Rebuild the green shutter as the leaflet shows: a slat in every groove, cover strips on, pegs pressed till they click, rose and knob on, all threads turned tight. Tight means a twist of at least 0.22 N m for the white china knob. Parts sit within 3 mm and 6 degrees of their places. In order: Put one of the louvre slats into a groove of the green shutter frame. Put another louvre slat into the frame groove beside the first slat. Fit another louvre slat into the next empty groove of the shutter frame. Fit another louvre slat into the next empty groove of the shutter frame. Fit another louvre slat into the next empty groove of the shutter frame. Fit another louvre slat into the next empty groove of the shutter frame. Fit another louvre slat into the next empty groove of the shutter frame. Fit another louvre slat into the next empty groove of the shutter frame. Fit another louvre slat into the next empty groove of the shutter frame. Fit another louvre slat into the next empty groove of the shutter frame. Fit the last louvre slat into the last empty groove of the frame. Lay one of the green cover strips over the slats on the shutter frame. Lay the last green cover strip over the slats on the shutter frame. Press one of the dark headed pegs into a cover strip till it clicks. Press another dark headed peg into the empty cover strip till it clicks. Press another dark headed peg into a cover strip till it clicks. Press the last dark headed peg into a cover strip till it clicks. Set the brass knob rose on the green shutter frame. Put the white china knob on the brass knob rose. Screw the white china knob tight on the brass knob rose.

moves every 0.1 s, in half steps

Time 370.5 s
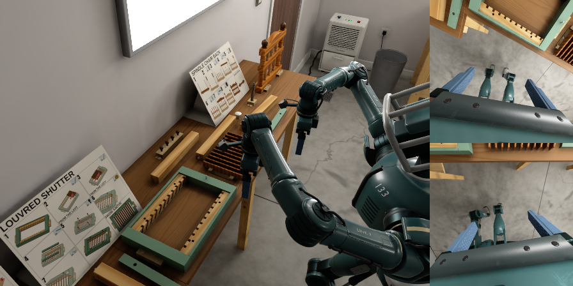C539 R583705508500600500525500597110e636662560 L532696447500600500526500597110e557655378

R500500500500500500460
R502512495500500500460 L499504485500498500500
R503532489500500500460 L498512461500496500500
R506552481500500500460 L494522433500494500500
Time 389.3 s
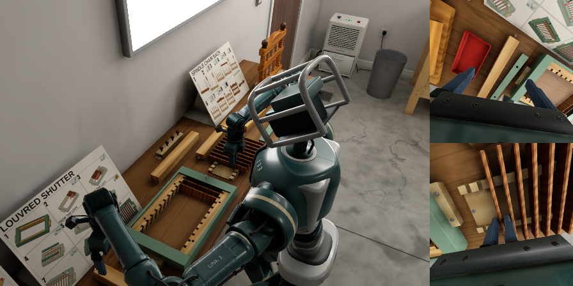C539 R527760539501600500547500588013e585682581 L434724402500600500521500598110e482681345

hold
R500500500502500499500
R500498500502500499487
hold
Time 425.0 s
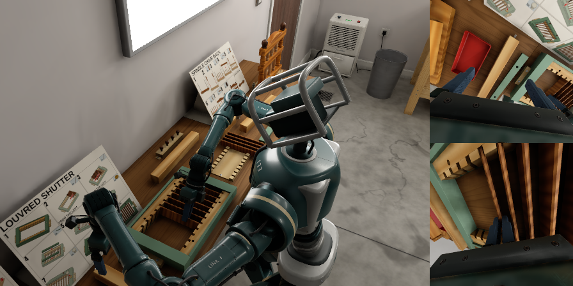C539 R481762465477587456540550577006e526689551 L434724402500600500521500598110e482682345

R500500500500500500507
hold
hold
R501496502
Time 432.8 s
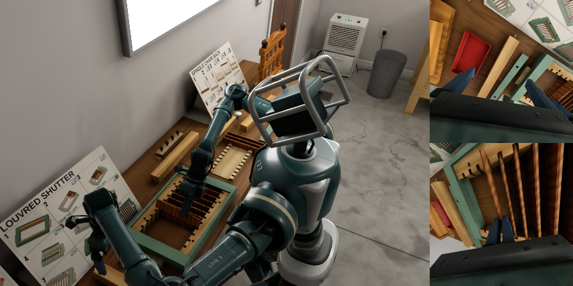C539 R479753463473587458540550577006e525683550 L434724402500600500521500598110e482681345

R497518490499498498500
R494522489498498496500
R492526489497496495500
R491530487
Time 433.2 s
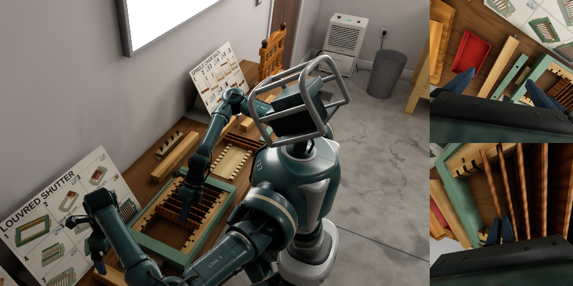C539 R478758461476587457540550577006e523686548 L434724402500600500521500598110e482681345

R491528487
R495518491
R496506497500500500500
hold
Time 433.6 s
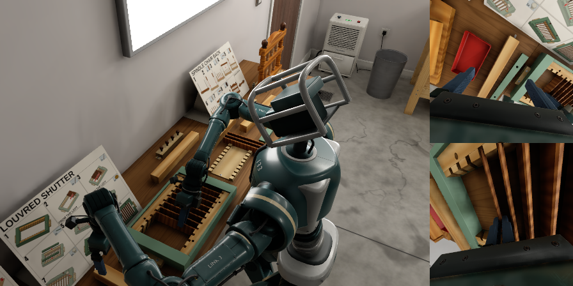C539 R477762459477587456540550577006e522689546 L434724402500600500521500598110e482681345

hold
R502498499500500500510
R502498499500500500507
hold
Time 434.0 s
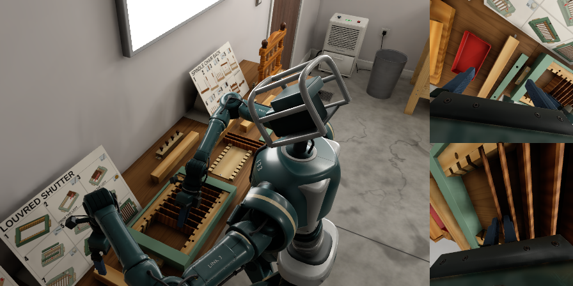C539 R477762458477587456540550577013e522689546 L434724402500600500521500598110e482681345

R499500503
R499496503
R505478509
R510456520
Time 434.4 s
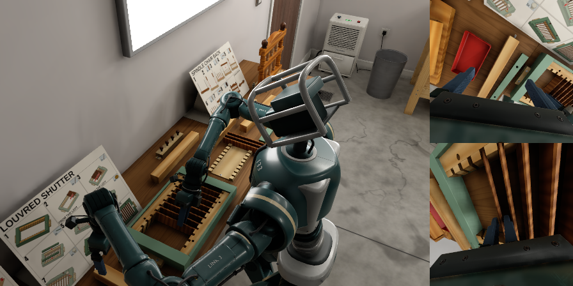C539 R477760459477587456540550577013e522688547 L434724402500600500521500598110e482681345

R519438535502500499500e529452534
R531436551503500496500
R543458570506500495500
R553484585511500494500
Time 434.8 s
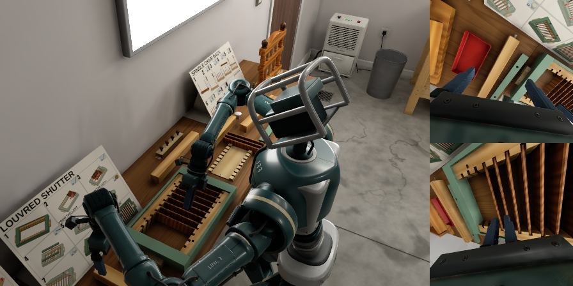C539 R484748470478588458541547578013e531679556 L434724402500600500521500598110e482682345

R558500594512500494500
R558502594511500492500e573484554
R558502594511500492500e573484545
R558502594512498494500
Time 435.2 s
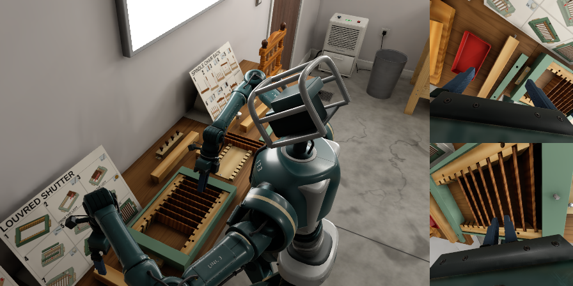C539 R496748491482592466543538582013e547676569 L434724402500600501521499598110e482681345

R558504594514498493500
R558502594514500493500
R558502594511500492500
R559502596511500492500e593498522
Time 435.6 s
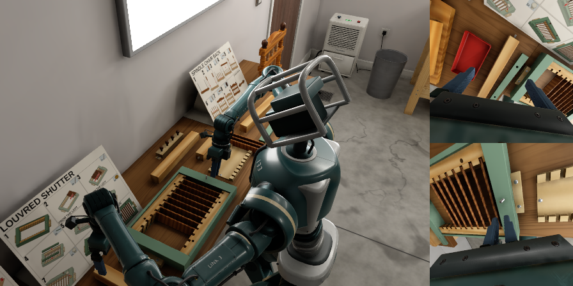C539 R508748512487596475544529585013e566676577 L434724402500600501521499598110e482681345

R559500596514500493500
R557500596514500493500
R556502595512500494500
R559502596511500492500
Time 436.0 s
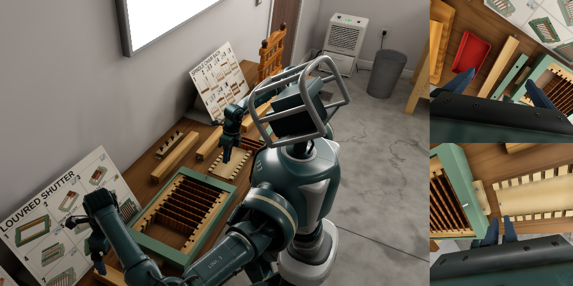C539 R521748532491598483545519587013e588678580 L434724402500600501521499598110e482681345

R559500596513500491500
R558500598514500493500
R558500598514500493500
R557500596514500493500
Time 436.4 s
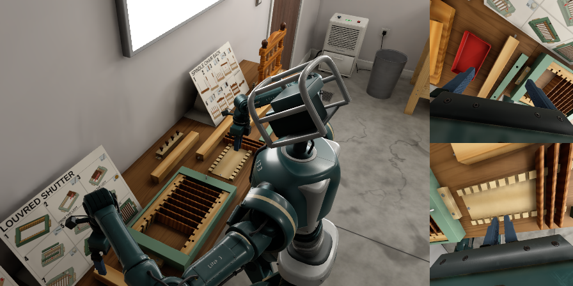C539 R533748553496600492546509588013e606684578 L434724402500600501521499598110e482681345

R554506591512502494500
R550512582512502494500
R534524557509500495500
R516532530
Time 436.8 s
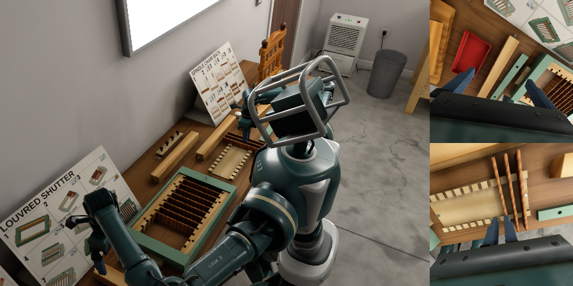C539 R543750569500600499546501589013e617689575 L434724402500600500521500598110e482681345

R506524512
R502508504502500499500
hold
hold
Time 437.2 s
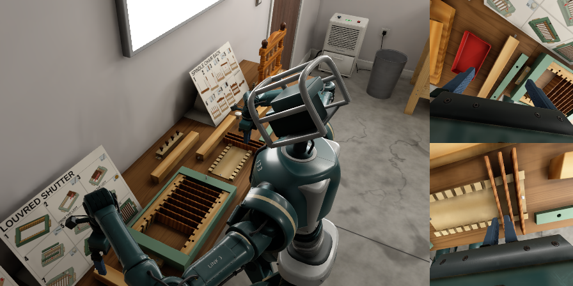C539 R544753571500600500546500589013e618690574 L434724402500600500521500598110e482681345

R498516501
R500530500
R500534500
R500528500
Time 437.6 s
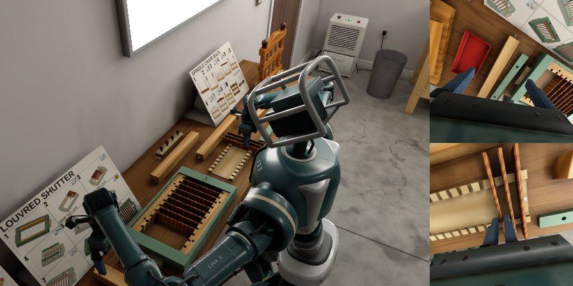C539 R544758571501600500546500589013e617690575 L434724402500600500521500598110e482681345

R500516500
hold
R500500500
R500500500500500500487
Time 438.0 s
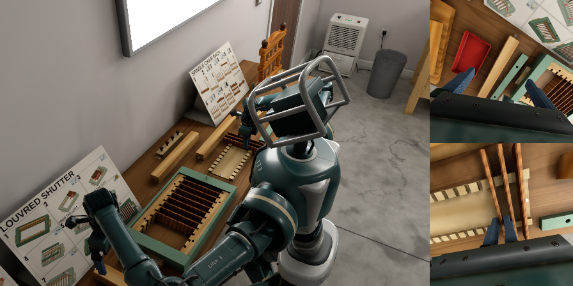C539 R544761571500600500546499589013e616690575 L434724402500600500521500598110e482681345

hold
hold
hold
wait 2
R500474500
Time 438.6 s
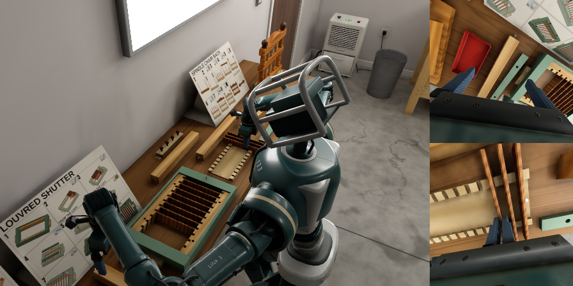C539 R544761571500600500546499589006e616690575 L434724402500600500521500598110e482681345

R499446498
R495424491
R487416480497500499500
R470434450494500501500
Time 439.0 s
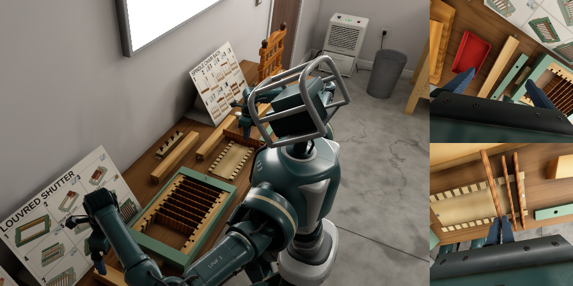C539 R542746569500600500546500589006e617689575 L434724402500600500521500598110e482681345

R454462425491500505500
R445484412488500506500e441466517
R442496406488500506500e431464518
R442502406488500506500
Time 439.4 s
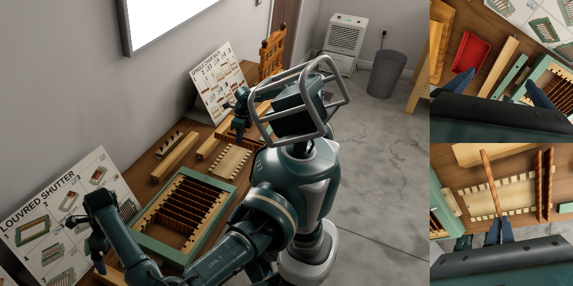C539 R532740551497600493546508588006e604682579 L434724402500600500521500598110e482681345

R441504404486500507500
R440502407487500509500
R442502406489500508500e413476502
R442502406488500506500e408476496
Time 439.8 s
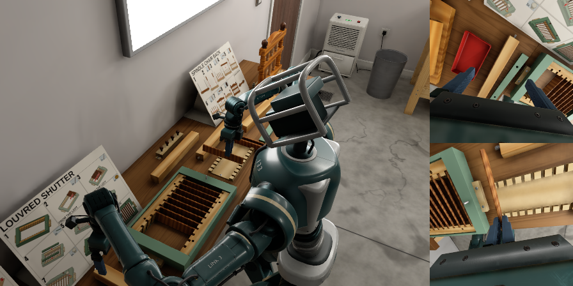C539 R519741530492598484546518587006e585677580 L434724402500600500521500598110e482681345

R440500407488500506500e404482489
R439502405488500506500e404488485
R439502405489500508500e405492478
R440500407487500509500e411496472
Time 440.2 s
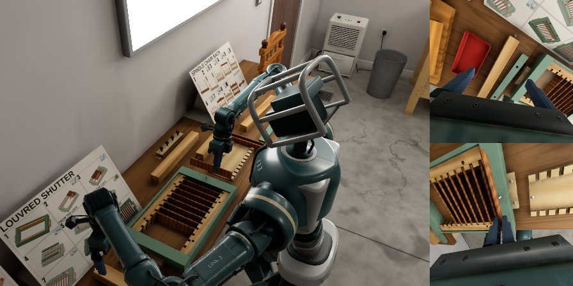C539 R507741509488596476545527585006e564673576 L434724402500600500521500598110e482681345

R440500407487500509500e413500467
R440502407488500506500e415500463
R440500407488500506500
R440500407489500508500
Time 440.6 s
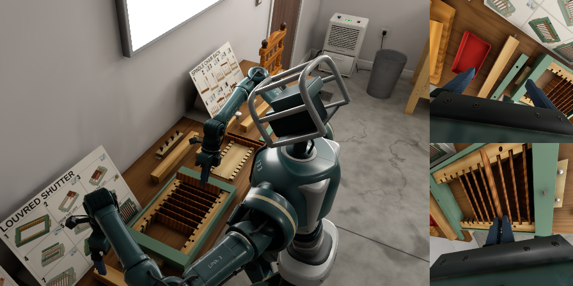C539 R495741488484593467543537583006e545674567 L434724402500600500521500598110e482681345

R440500407489502508500
R440500407489502508500
R439504410489500508500e435514441
R448524421491500509500e444520444
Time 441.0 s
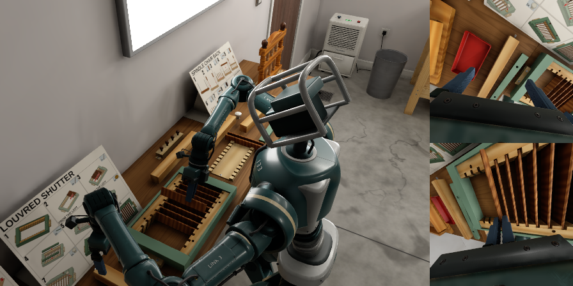C539 R483742468479589459541545579006e529676554 L434724402500600500521500598110e482681345

R458542436494502510500e454528452
R472548460497504508500e470524464
R484542483501504506500
R493526495
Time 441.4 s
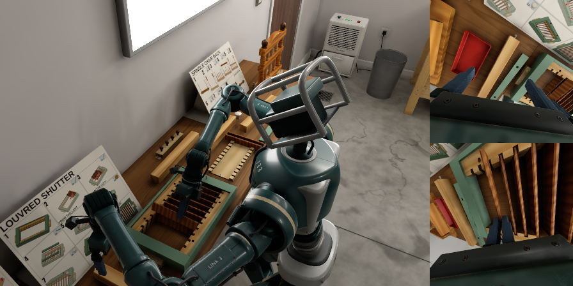C539 R477751458474587458540549577006e522681545 L434724402500600500521500598110e482682345

hold
hold
hold
R498508496
R496516493
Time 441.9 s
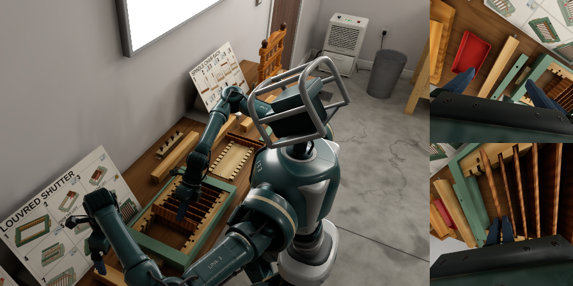C539 R476752457473587458540549577006e522682545 L434724402500600500521500598110e482682345

R497518490
R497518490499500498500
R494522489498498496500
R492526489497496495500
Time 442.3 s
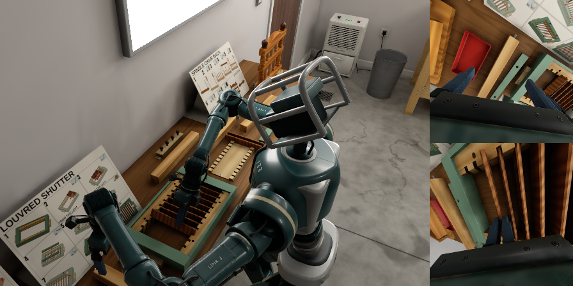C539 R475757455475587458540549577006e520685542 L434724402500600500521500598110e482682345

R489530488
R492528489
R495518491
hold
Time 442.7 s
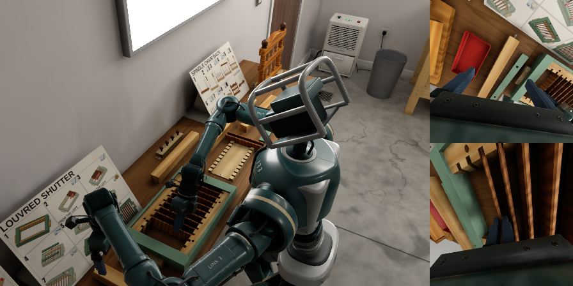C539 R474762452477587456540549577006e518690540 L434724402500600500521500598110e482682345

hold
R498502501500500500500
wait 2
R500502500500500500510
R500502500500500500507
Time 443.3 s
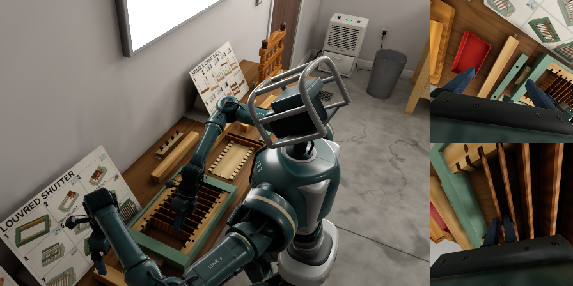C539 R474762452477587456540550577016e518690540 L434724402500600500521500598110e482682345

hold
hold
R499496503
R503476510
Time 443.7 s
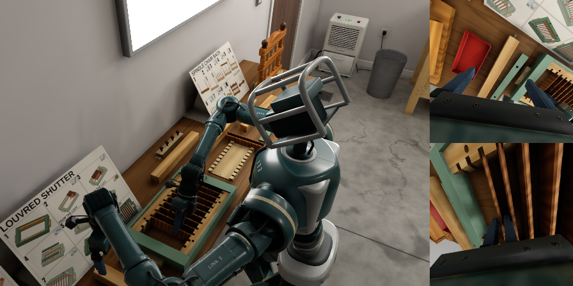C539 R474762453477587456540550577013e518690540 L434724402500600500521500598110e482682345

R510452520
R521438536502500499500
R531434551504500498500
R543458570506500495500
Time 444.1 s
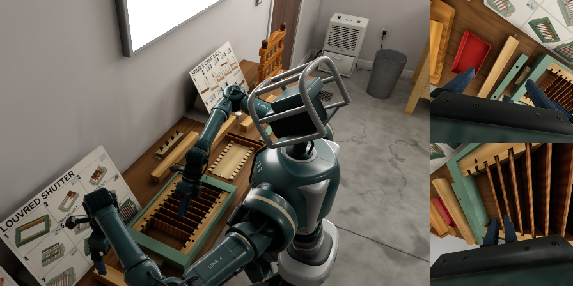C539 R479748462477588458541548578013e524682548 L434724402500600500521500598110e482682345

R552486586510500493500e555472562
R557502592510498493500e561478561
R558502594511498494500
R558502594512500494500
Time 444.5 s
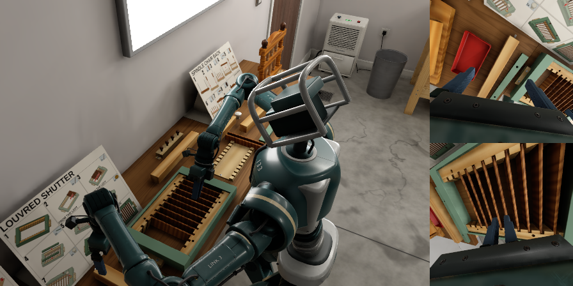C539 R491748482481592465542540581013e537677562 L434724402500600500521500598110e482681345

R559500596512500494500
R559502596511500492500
R556502595510500493500e588492544
R558502594511500494500e591490536
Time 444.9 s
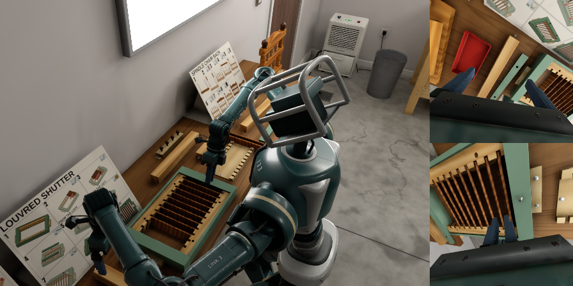C539 R503748503485595472544532584013e555676573 L434724402500600500521500598110e482681345

R559502596512500494500
R559502596511500492500
R559502596511500492500
R557502596512500494500
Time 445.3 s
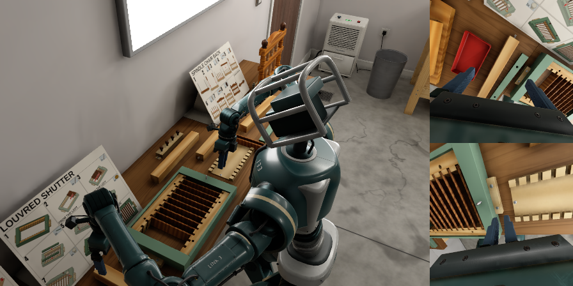C539 R516748524490597480545523586013e576677579 L434724402500600501521499598110e482681345

R557500596512500494500
R557500596512500494500e592516499
R557500596512500494500e591516493
R558502598511500492500e582524489
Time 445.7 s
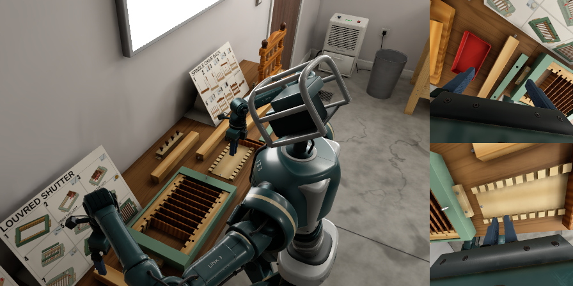C539 R528748544493599487546514588013e598681580 L434724402500600500521500598110e482681345

R558502598511500492500e578528484
R560500597512500494500
R557500596512500494500
R555504593512500494500
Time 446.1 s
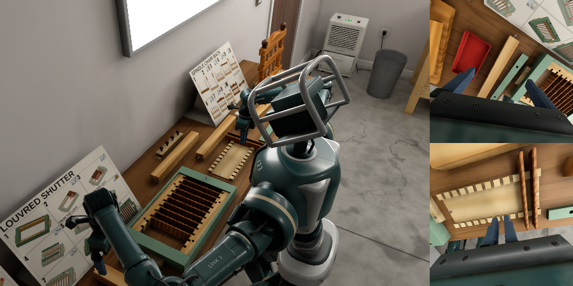C539 R540748565498600495546505589013e614687576 L434724402500600500521500598110e482681345

R550510582512500494500
R535524558
R518532531504502495500
R506522512
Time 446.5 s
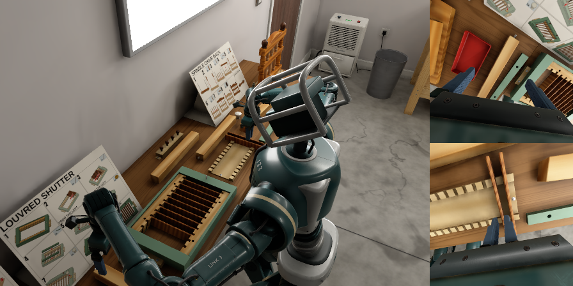C539 R547753576501600500546499589013e620690573 L434724402500600500521500598110e482681345

R500508504
hold
R500500500
R500502500
R500514500
